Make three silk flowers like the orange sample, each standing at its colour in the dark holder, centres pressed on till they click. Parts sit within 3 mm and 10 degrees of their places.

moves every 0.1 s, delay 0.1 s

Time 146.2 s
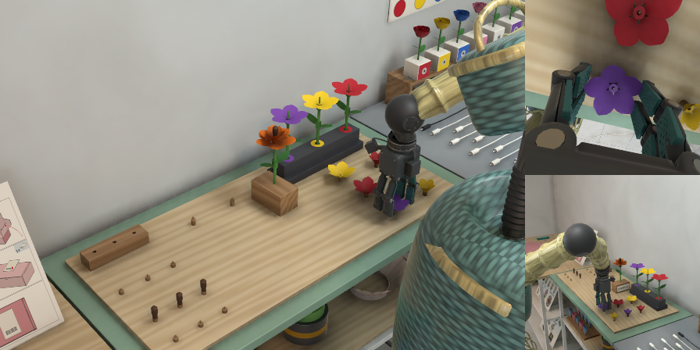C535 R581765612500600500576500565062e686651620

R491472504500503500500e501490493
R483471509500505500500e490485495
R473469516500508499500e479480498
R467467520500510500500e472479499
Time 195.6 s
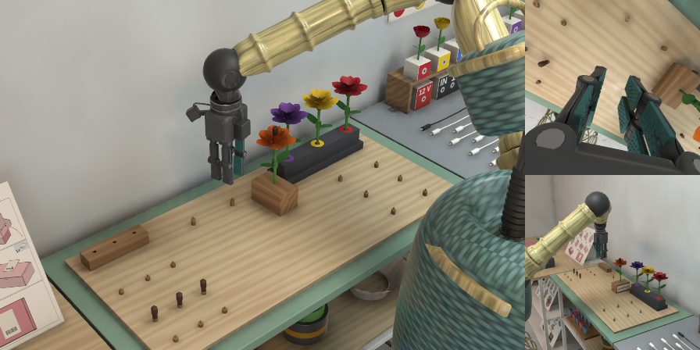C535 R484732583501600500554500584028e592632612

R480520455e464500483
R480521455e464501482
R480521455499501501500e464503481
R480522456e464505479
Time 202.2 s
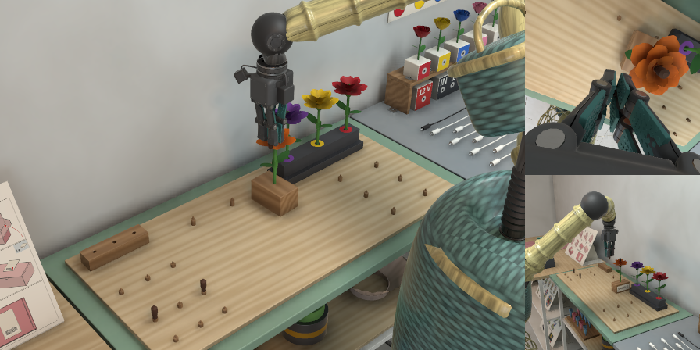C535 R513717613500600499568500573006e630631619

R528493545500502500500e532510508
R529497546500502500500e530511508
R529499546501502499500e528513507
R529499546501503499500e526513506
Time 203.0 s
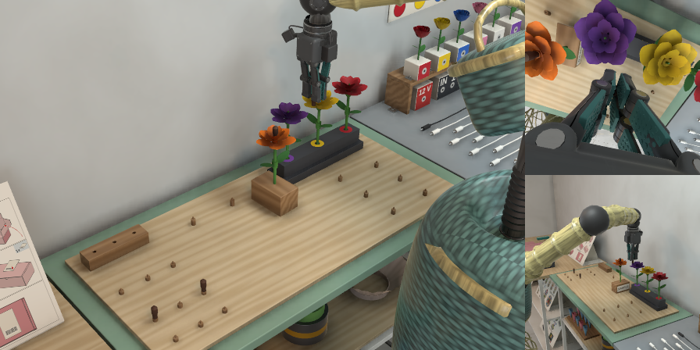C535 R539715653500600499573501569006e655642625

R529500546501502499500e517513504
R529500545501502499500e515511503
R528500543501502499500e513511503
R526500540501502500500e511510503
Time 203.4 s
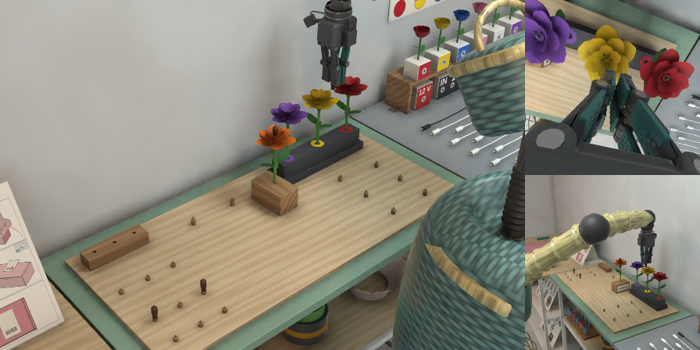C535 R550715670500600499574500567006e663648627

R521502533501502500500e507508503
R516505525e504507503
R508510515501501499500e501507504
R503513506
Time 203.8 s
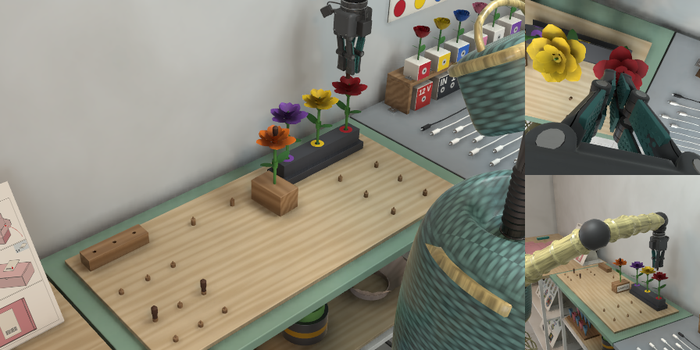C535 R559717684500600499576500565006e665652628

R500509501
hold
R500499499
hold
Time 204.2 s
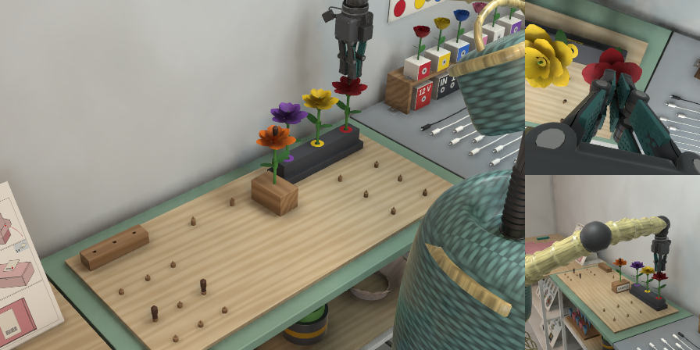C535 R560720685501600500576500565006e665652629

hold
R499502499
R499505499
R500506499
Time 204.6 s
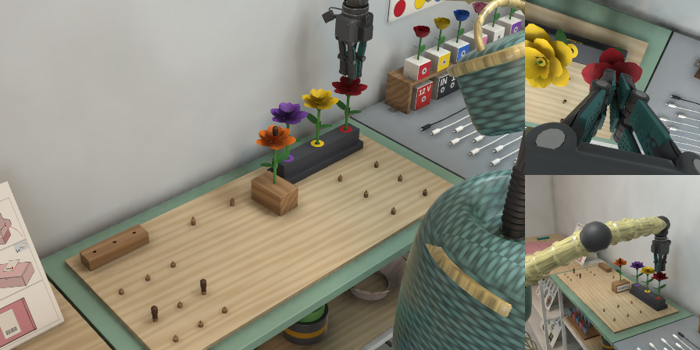C535 R559722684501600500576500565006e665653629

R500505499
hold
hold
hold
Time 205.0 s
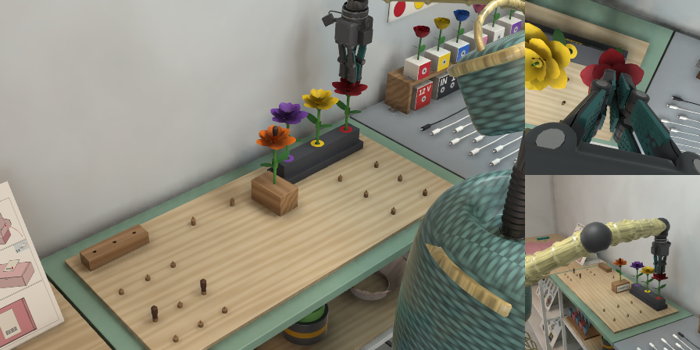C535 R559723684501600500576500565006e665653629

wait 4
R499502499
R499504499
R500505500
R500507500
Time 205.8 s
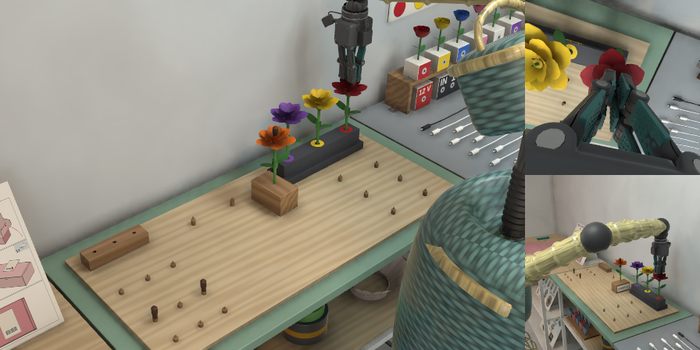C535 R559723684501600500576500565006e665653629

hold
hold
R501503500
R501500500
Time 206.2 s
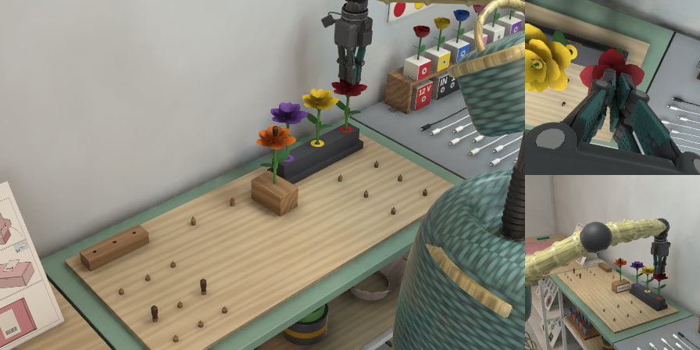C535 R559723684500600500576500565006e665653629

R500497500
R500495499
hold
R500498499
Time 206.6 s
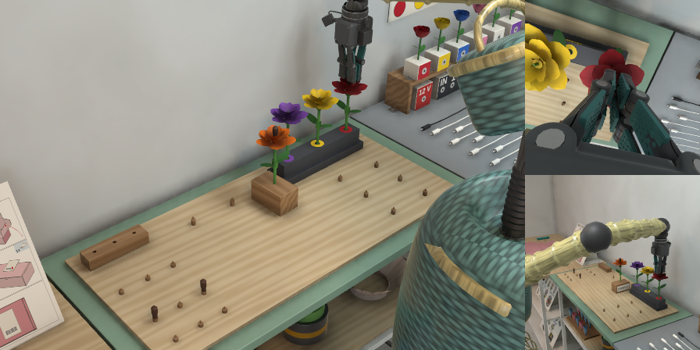C535 R559722684501600500576500565006e665653629

R500499500499500500500
hold
hold
R499502498
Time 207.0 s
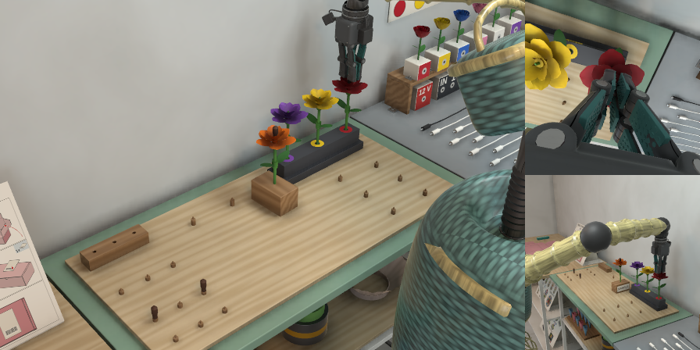C535 R559722685500600499576500565006e665653629

R499503499
R500503499
R500501499500500500518
hold
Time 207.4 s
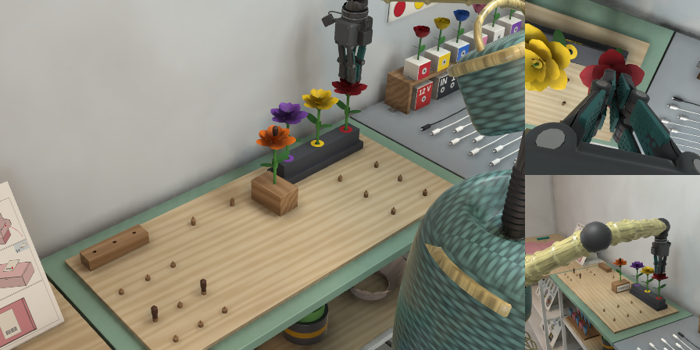C535 R559723684500600500576500565006e665653629

hold
hold
R500498500
R500490499
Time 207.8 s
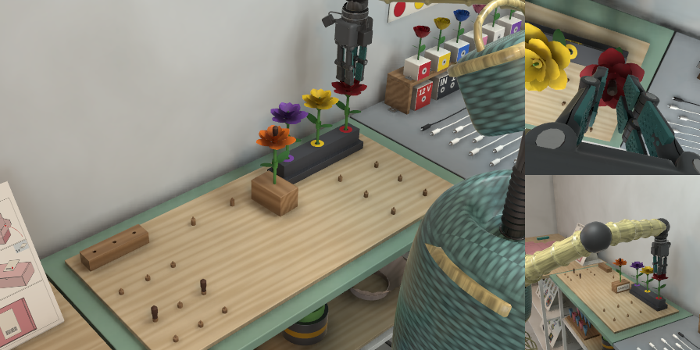C535 R559723684500600500576500565024e665653629

R499482497e499496498
R494480491e498495498
R490484484500500500504
R484491475
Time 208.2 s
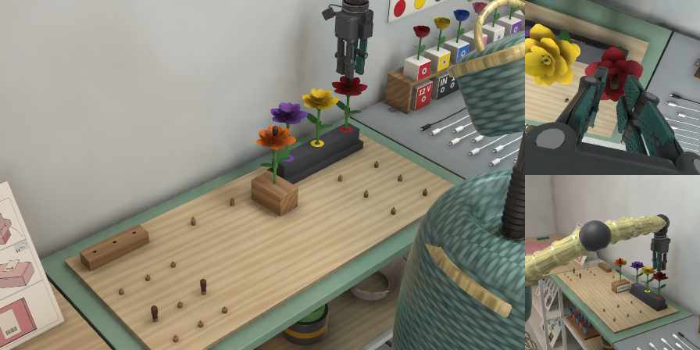C535 R558717682500600500576500565024e665650628

R480497466
R475500459e489490497
R473500456e487490497
R472500454e484489497
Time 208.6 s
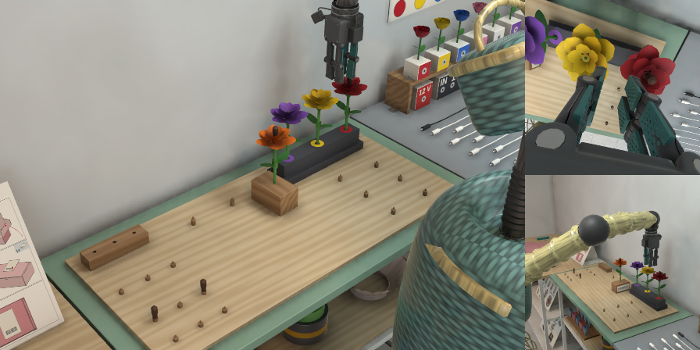C535 R547716665501600500576499565028e660645626

R471500453e482487496
R471500453e480486495
R471500454e478487495
R471500454e477486494
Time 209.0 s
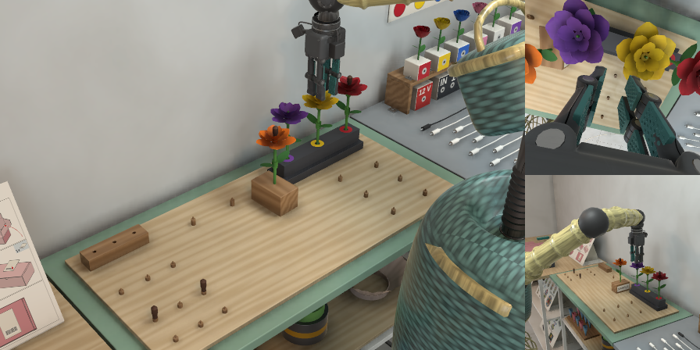C535 R535716645501600500576499565028e652639624

R472500453e475486494
R472500453e474486493
R471501453e471487492
R472504454499500500500e470488492
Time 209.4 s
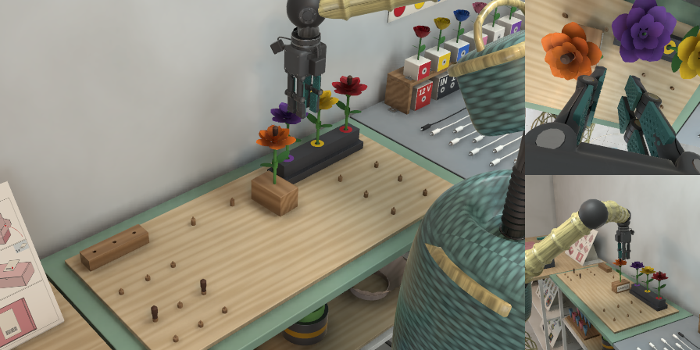C535 R524716627501600500576499565028e640633620

R472508455e468489492
R472512456e466491492
R472516456e465493492
R473520457e464495492
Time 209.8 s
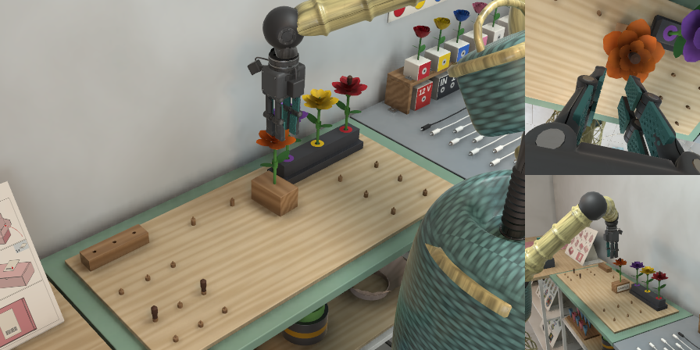C535 R511721605501600500576499565028e625628616

R474523458e462497492
R475524458e461498491
R475524458e460499490
R474525459e459500489
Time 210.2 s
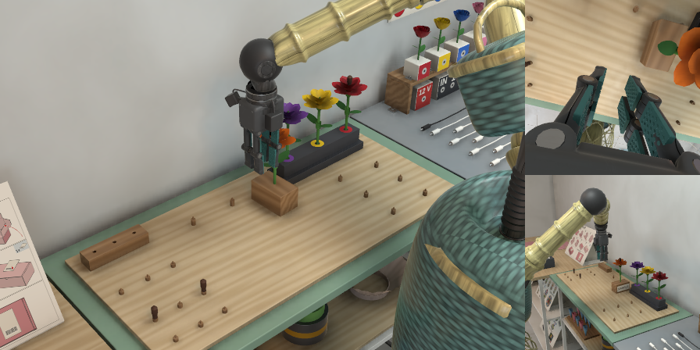C535 R500731587501600500576499565028e607627612

R474524459e458501487
R474524459e457502485
R474524459e457504484
R474524459e457505482
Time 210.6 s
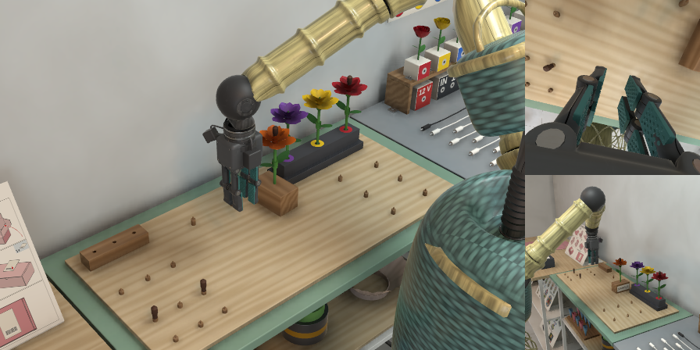C535 R490740571501600500576499565028e588627605

R474524459e457506481
R475523460e459508480
R476523462e461509480
R480522469
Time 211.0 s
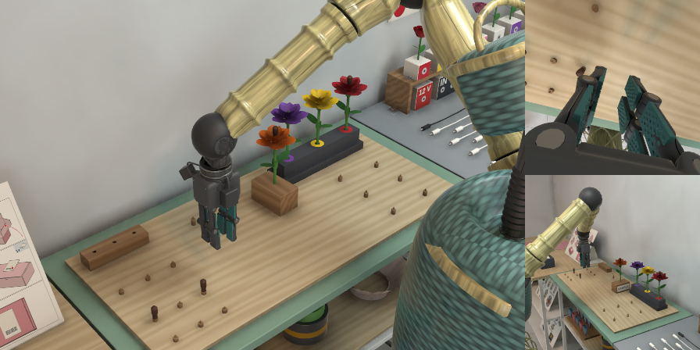C535 R480751553501600500576499565028e569630596

R485521477
R491519487
R496516494
R499509499
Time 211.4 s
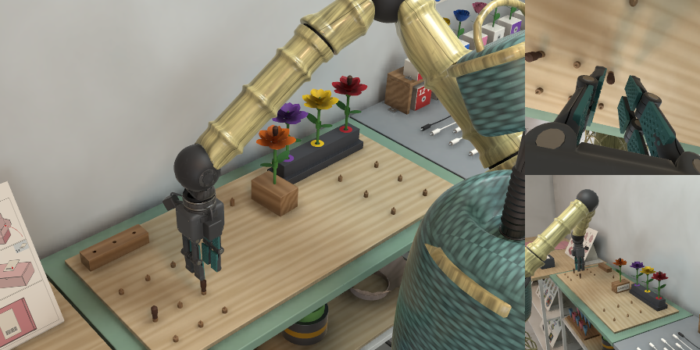C535 R474760545501600500576499565028e560633591

hold
R500499500
hold
R500501500
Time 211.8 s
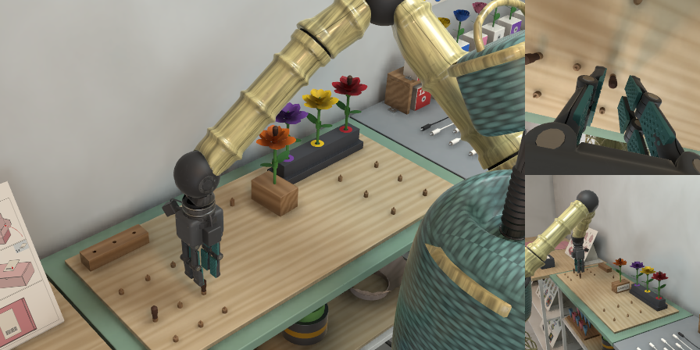C535 R474761545501600500576500565028e560634591

R500507500e498506503
R500512500
R500513500
R500510499
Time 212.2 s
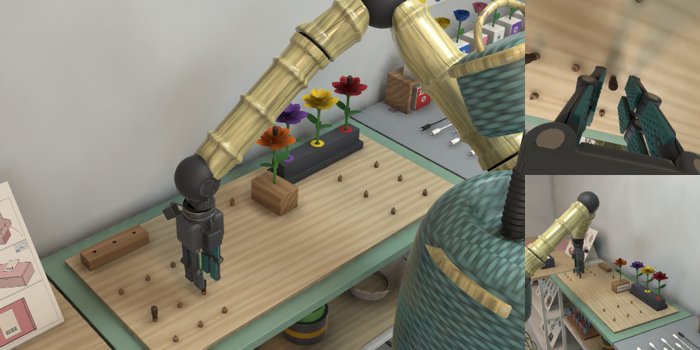C535 R474765545501600500576500565028e558636592

R501506499
hold
hold
R500500500500500500488
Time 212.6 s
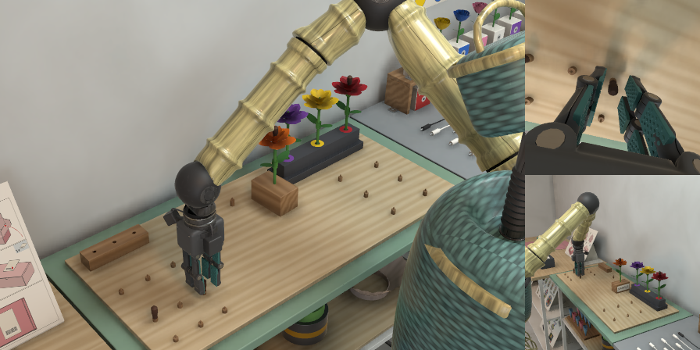C535 R474767545501600500576500565028e558636591

hold
hold
hold
R500500500500500500484
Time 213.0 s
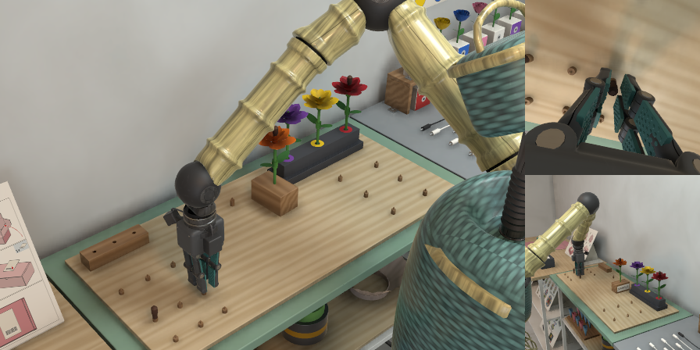C535 R474767545501600500576500565016e558637591

hold
hold
hold
hold
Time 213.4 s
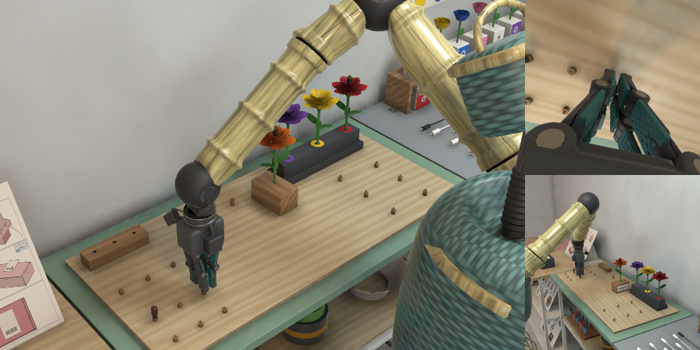C535 R474767545501600500576500565006e558637591

hold
R500490500
R501480501
R505475508e517491508
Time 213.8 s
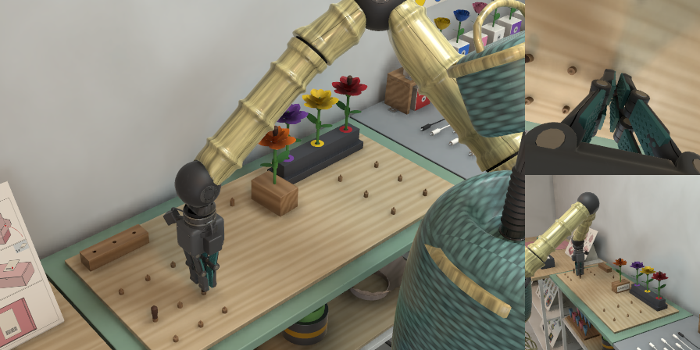C535 R474763545501600500576500565006e560634591

R509476517e523492514
R514477527e529492518
R518477533e534492520
R520475538e539492521
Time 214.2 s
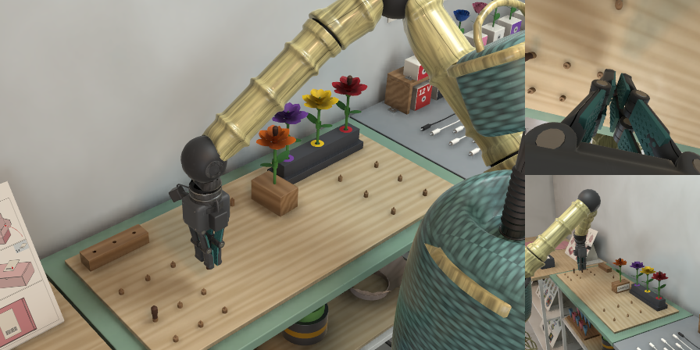C535 R479754554500600499576500565006e572631599

R522474541e541493520
R522474541e542494519
R522473541e541495518
R522474541e541497517
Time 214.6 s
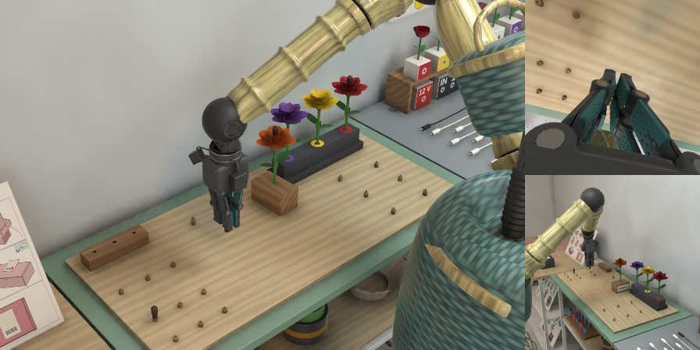C535 R488743571500600499576501565006e591628608

R522474541e540497514
R522474541e540498512
R522473541e539500511
R522473541e538501510
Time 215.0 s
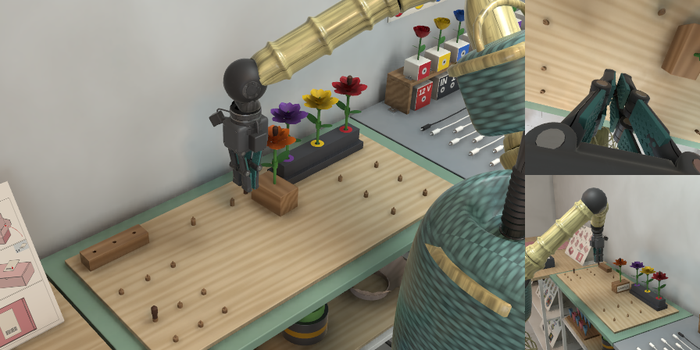C535 R499730591500600499576500565006e609628614

R522474542e536501509
R522474542e534501507
R522474541e532503506
R522477542e531505506
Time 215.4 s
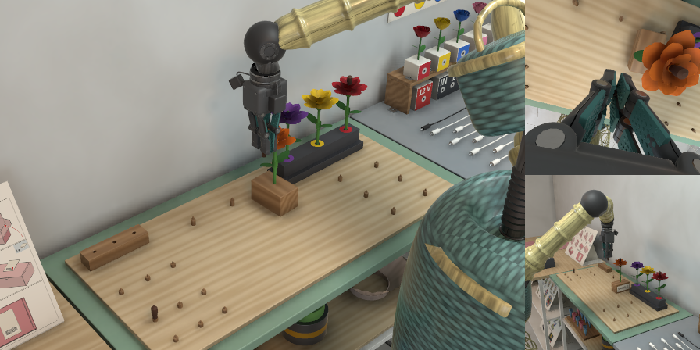C535 R508720607500600499576501565006e625629617

R523480544e529506507
R524488546e527508508
R524494547e525511508
R524499547e523513509
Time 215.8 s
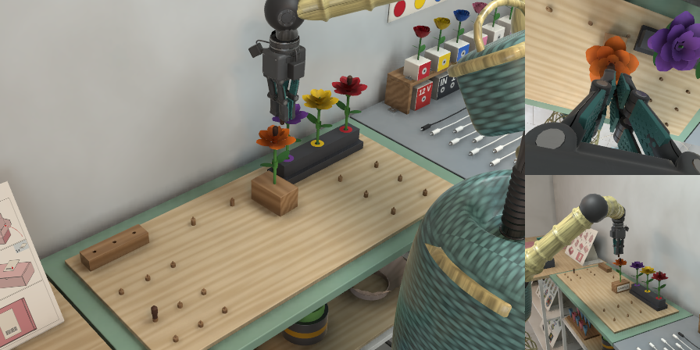C535 R519713629500600499576501565006e637633621

R525502548e522514509
R525503548e520514508
R525503547e519514507
R523503545e516513507
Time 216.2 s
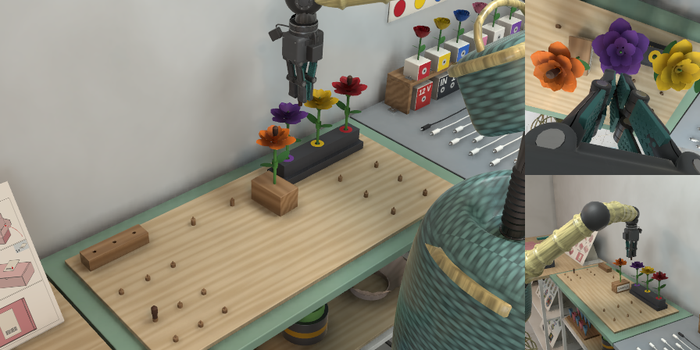C535 R531714650500600499576501565006e647640625

R522503542e514512506
R518505535e510510505
R513508526e507508504
R507511515e503506504
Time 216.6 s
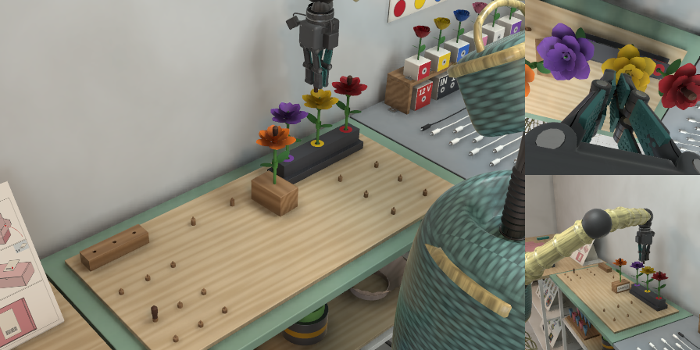C535 R538716665501600499576501565006e651645627

R503513506e502505503
R500509501e501503502
hold
hold
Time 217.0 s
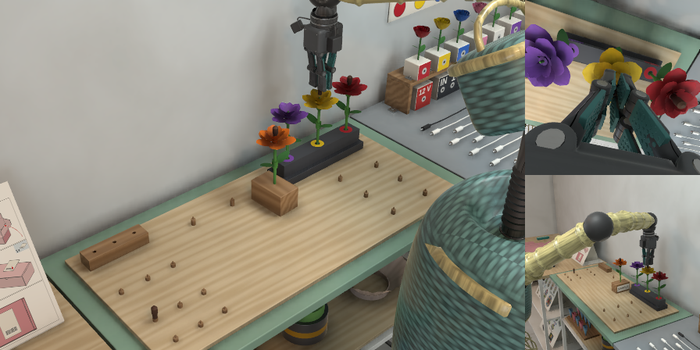C535 R540720667501600499576500565006e652646628

hold
R500502499
R500505499
R500506499
R500505499
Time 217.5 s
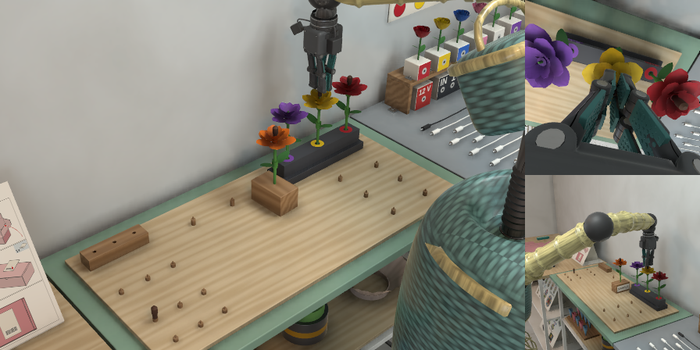C535 R540722667501600499576500565006e652646629

R500503499
hold
hold
hold
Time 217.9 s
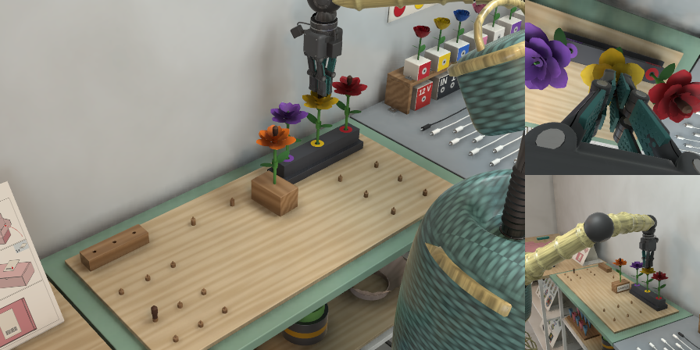C535 R540723667501600499576500565006e652647629

R499502500
R499504500
R500505500
R500507499
R500507500
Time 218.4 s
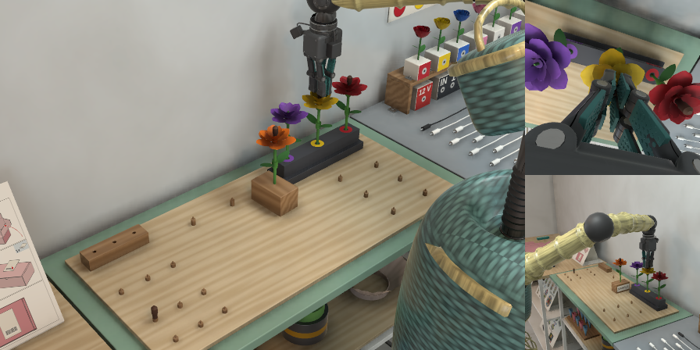C535 R540723667501600499576500565006e652647629

hold
R500503500
R500500500
R500498500
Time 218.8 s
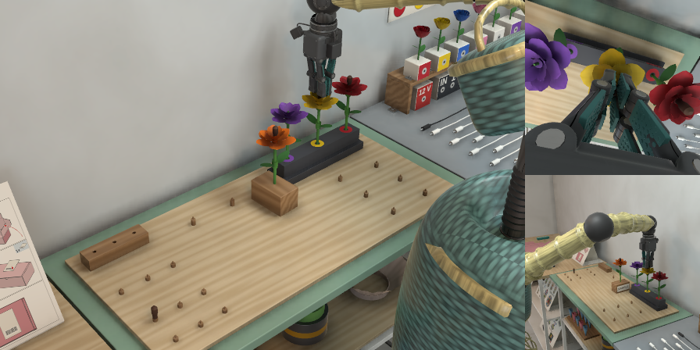C535 R540723667501600499576500565006e652647629

R500496500
hold
hold
R499499499501500500500
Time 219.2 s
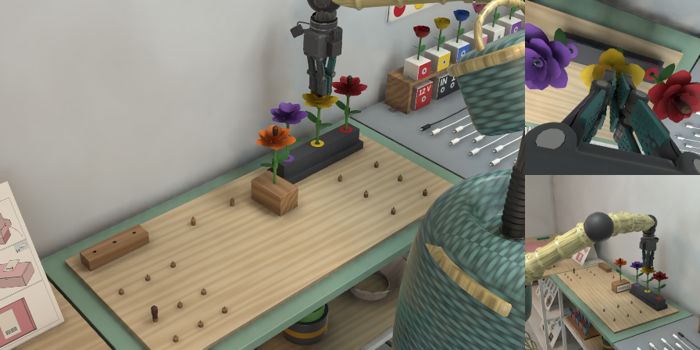C535 R540722667501600499576500565006e652646629

hold
hold
R500501500
R500503500
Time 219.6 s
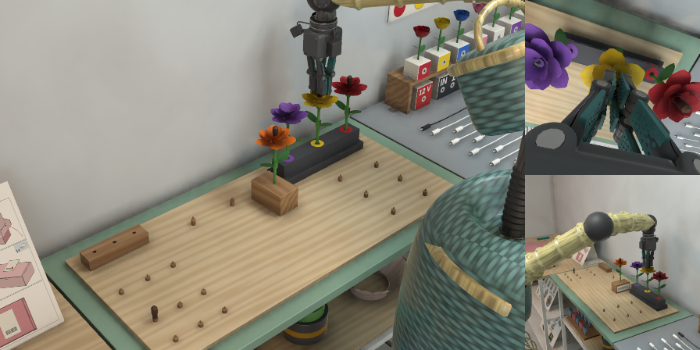C535 R540722667501600499576500565006e651646628

hold
R500501499500500500518
hold
hold
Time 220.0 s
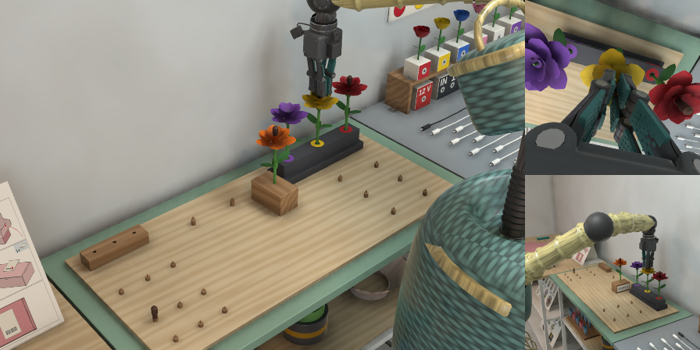C535 R540723667501600499576500565024e652646629

hold
R499497500
R499490499e501500499
R498482497e503497497
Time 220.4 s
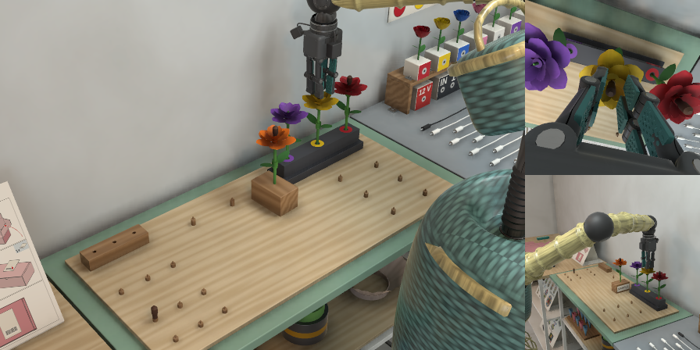C535 R539721667501600499576500565024e652646628

R495483490
R489487481500500500504
R482493472
R478497465e486490496
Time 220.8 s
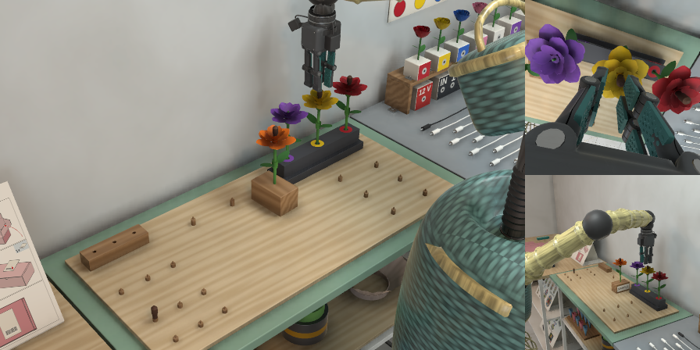C535 R535716660501600499576500565028e649642626

R474499459e482490496
R472500456e479489494
R471500453e476487493
R471500453e475487492
